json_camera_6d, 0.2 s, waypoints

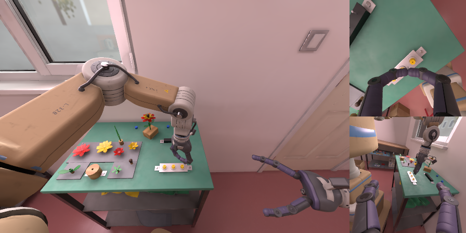R 261 193 346, -94 1 35, 23 -73 65, 126, tips 0 -74 146, 0 74 147. L 25 196 529, -1 80 60, 74 40 -53, 0, tips 0 8 130, 0 -6 130. Base. Camera 531, 0 -80 -60
{"right": {"position": [0.261, 0.193, 0.346], "rotation": [-0.260, -0.687, -0.679, 0.234, -0.727, 0.646], "gripper": 0.126, "thumb": [0.000, -0.074, 0.146], "index": [0.000, 0.074, 0.147]}, "left": {"position": [0.025, 0.196, 0.529], "rotation": [0.670, -0.441, 0.598, 0.743, 0.404, -0.534], "gripper": 0.000, "thumb": [0.000, 0.008, 0.130], "index": [0.000, -0.006, 0.130]}, "base": [0.000, 0.000, 0.000]}

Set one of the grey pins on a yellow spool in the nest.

{"right": {"position": [0.260, 0.193, 0.347], "rotation": [-0.261, -0.686, -0.679, 0.234, -0.727, 0.645], "gripper": 0.126, "thumb": [0.000, -0.074, 0.146], "index": [0.000, 0.074, 0.147]}, "left": {"position": [0.032, 0.212, 0.528], "rotation": [0.673, -0.435, 0.598, 0.740, 0.402, -0.539], "gripper": 0.000, "thumb": [0.000, 0.005, 0.128], "index": [0.000, -0.002, 0.128]}, "base": [0.000, 0.000, -0.001]}
